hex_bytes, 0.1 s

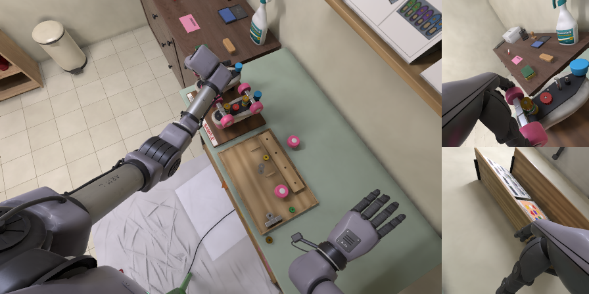R 368 570 44, 82 44 37, 18 -80 57, 96, tips 15 -12 123, 26 105 124, 5 106 125, -16 106 122, -40 102 103. L -72 700 573, 0 100 1, 33 1 -94, 96, tips 15 19 120, 27 -114 121, 5 -113 123, -16 -102 122, -39 -99 105. Base. Head 33 69. Camera 869, 0 93 36, 100 0 0

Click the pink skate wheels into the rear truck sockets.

8008008008008008000008008008008008008008008008008008008008008008007FC8048007FE8017CD000800800800800800800800800800800800800800800800800800800800800
